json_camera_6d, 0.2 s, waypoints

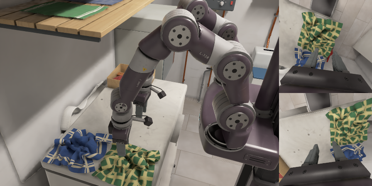R 7 88 1024, -6 83 55, -34 51 -80, 45. L -60 198 850, -1 79 61, -16 60 -78, 46. Base. Camera 812, 2 -84 -54
{"right": {"position": [0.007, 0.088, 1.024], "rotation": [0.940, 0.232, -0.249, -0.335, 0.506, -0.795], "gripper": 0.045}, "left": {"position": [-0.060, 0.198, 0.850], "rotation": [0.987, 0.109, -0.120, -0.162, 0.604, -0.781], "gripper": 0.046}, "base": [0.000, 0.000, 0.000]}

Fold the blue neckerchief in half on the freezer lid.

{"right": {"position": [-0.054, 0.098, 1.043], "rotation": [0.934, 0.280, -0.223, -0.340, 0.503, -0.794], "gripper": 0.045}, "left": {"position": [-0.120, 0.203, 0.877], "rotation": [0.998, 0.041, 0.049, 0.018, 0.553, -0.833], "gripper": 0.046}, "base": [0.000, 0.000, 0.000]}
